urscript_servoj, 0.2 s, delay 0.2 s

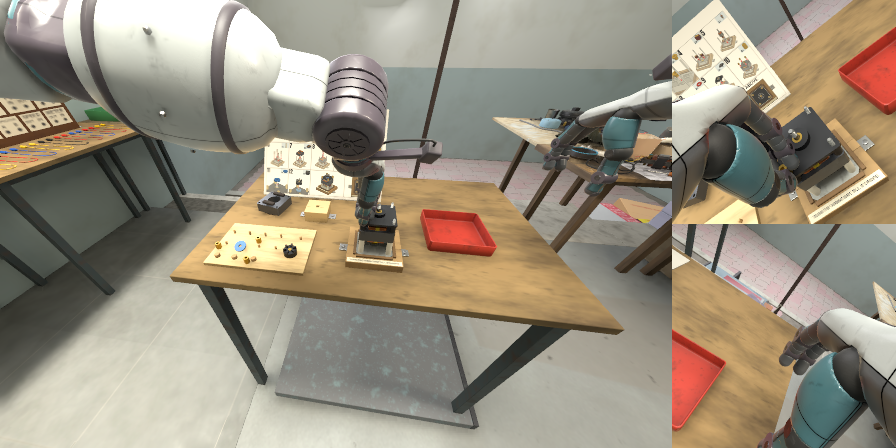R joints -12 105 64 108 83 -70 37, 727 -448 220, -1 0 -100, 100 -5 -1, 90, tips 22 3 153, 34 113 155, 9 113 154. L joints 152 33 -104 123 70 -75 86, 659 -24 140, 0 2 -100, -99 15 0, 0, tips 22 -49 153, 34 -69 155, 9 -70 154. Torso joints 277. Base. Head 4 38. Camera 265 7 419, 79 6 -61, 7 -100 0
servoj([-0.2148, 1.8337, 1.1162, 1.8894, 1.4436, -1.2283, 0.6453]) # right
rq_move(63) # right
set_thumb([0.022, 0.003, 0.153]) # right
set_index([0.034, 0.113, 0.155]) # right
set_middle([0.009, 0.113, 0.154]) # right
servoj([2.6452, 0.5741, -1.8139, 2.1517, 1.2293, -1.3009, 1.5015]) # left
rq_move(255) # left
set_thumb([0.022, -0.049, 0.153]) # left
set_index([0.034, -0.069, 0.155]) # left
set_middle([0.009, -0.070, 0.154]) # left
set_torso([0.277])
set_base([0.000, 0.000, 0.0000])
set_head([0.0745, 0.6608])

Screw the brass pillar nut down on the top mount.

servoj([-0.2147, 1.8336, 1.1159, 1.8891, 1.4435, -1.2292, 0.6448]) # right
rq_move(62) # right
set_index([0.034, 0.114, 0.155]) # right
servoj([2.5708, 0.7151, -1.7687, 2.0983, 1.4334, -0.9393, 0.6941]) # left
set_thumb([0.022, -0.057, 0.150]) # left
set_index([0.033, -0.064, 0.153]) # left
set_middle([0.009, -0.067, 0.153]) # left
set_base([0.000, 0.000, -0.0001])
